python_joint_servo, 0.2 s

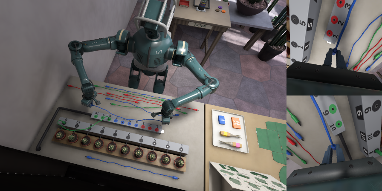R joints 104 57 -112 97 -93 80 -38, 491 -343 918, 8 -13 -99, 97 -21 11, 13. L joints 97 41 -102 97 -91 82 -24, 497 197 921, 8 6 -100, -98 -17 -9, 13. Torso joints 368. Base. Camera 890 75 1919, -49 -5 -87, -21 98 6
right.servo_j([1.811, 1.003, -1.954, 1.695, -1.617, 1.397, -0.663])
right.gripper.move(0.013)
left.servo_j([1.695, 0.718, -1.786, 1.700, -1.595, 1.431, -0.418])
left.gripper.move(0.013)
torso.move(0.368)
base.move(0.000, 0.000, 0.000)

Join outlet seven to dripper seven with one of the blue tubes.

right.servo_j([1.812, 1.071, -1.889, 1.682, -1.515, 1.338, -0.711])
right.gripper.move(0.000)
left.servo_j([1.679, 0.774, -1.711, 1.681, -1.522, 1.351, -0.459])
left.gripper.move(0.000)
